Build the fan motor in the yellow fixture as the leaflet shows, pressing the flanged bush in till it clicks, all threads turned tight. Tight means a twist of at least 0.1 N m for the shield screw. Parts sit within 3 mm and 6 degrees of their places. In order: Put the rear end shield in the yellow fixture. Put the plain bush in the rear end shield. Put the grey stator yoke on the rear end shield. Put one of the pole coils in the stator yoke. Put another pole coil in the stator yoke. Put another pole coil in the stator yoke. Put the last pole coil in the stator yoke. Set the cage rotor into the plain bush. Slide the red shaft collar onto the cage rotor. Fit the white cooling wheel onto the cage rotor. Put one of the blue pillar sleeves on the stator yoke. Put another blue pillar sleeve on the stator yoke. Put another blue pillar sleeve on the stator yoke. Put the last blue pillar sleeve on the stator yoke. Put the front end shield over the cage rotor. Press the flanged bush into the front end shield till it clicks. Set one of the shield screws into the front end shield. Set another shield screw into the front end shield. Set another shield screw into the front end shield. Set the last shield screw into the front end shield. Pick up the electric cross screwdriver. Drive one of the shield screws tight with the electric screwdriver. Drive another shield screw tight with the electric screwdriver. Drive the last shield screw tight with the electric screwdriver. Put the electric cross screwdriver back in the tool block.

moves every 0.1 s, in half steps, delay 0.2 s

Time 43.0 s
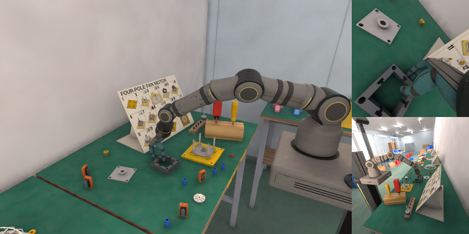C523 R483641463528594480423534554027t513519604i518558605m504560605e557552436

Rt500505500i500497500m500496500
Rm500496500
Rt500504500i500497500m500496500
Rt500504500i500497500m500496500
Rm500496500
Rt500504500i500497500m500496500
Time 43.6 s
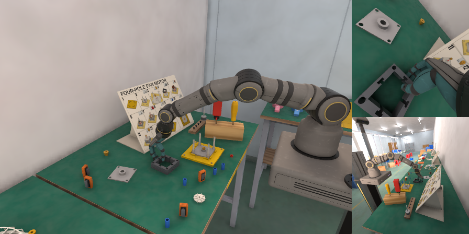C523 R483641463528594480423535554017t513525604i518554605m504554605e557552436

Rt500504500i500497500m500496500
Rt500504500i500497501m499500500
Rt500499500i500497501m500501500
Rt500505498i500499499m500498499
Rt501514495i500493497m500494498
Rt502522491i499488494m500491497
